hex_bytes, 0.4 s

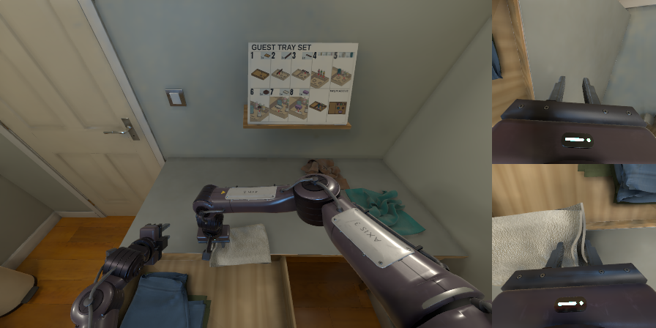R -116 682 258, -2 100 0, -100 -2 -3, 40. L -299 607 275, 0 70 71, 0 -71 70, 34. Base. Head 0 43. Camera 1515, 0 68 73, 100 0 0

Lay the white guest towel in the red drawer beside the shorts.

7EA8D1746763802801A3A800800800800800800B1E800800800800800
